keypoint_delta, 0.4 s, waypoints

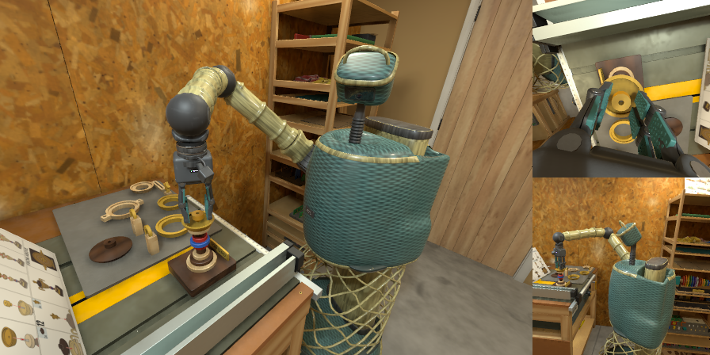R -157 323 504, -1 100 2, -95 -1 -32, 40. Base. Camera 1401, 2 41 91, 100 -4 0

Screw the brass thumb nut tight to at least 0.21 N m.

R500500499463498538535500464
